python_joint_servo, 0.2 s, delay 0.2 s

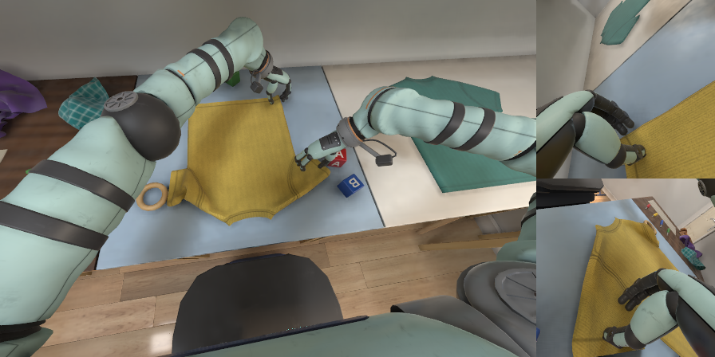R joints 59 80 -49 126 119 -62 -20, 422 -179 23, 0 0 -100, 4 100 0, 34, tips 13 16 105, 18 62 106, 3 63 105. L joints 102 5 -66 24 120 -65 -27, 667 -126 24, 3 0 -100, -28 96 -1, 25, tips 13 -21 104, 17 -58 105, 3 -58 105. Torso joints 121. Base. Head -9 49. Camera 221 -13 437, 40 -10 -91, -14 -99 4
right.servo_j([1.025, 1.403, -0.847, 2.201, 2.070, -1.090, -0.344])
right.gripper.move(0.034)
right.move_thumb(0.013, 0.016, 0.105)
right.move_index(0.018, 0.062, 0.106)
right.move_middle(0.003, 0.063, 0.105)
left.servo_j([1.786, 0.090, -1.149, 0.411, 2.089, -1.132, -0.467])
left.gripper.move(0.025)
left.move_thumb(0.013, -0.021, 0.104)
left.move_index(0.017, -0.058, 0.105)
left.move_middle(0.003, -0.058, 0.105)
torso.move(0.121)
base.move(0.000, 0.000, 0.000)
head.move(-0.150, 0.849)

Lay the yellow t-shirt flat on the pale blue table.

right.servo_j([1.018, 1.400, -0.849, 2.196, 2.064, -1.087, -0.352])
right.move_thumb(0.013, 0.016, 0.104)
right.move_middle(0.003, 0.062, 0.105)
left.servo_j([1.748, 0.187, -1.222, 0.644, 1.965, -0.990, -0.379])
left.move_thumb(0.013, -0.020, 0.105)
left.move_middle(0.004, -0.058, 0.105)
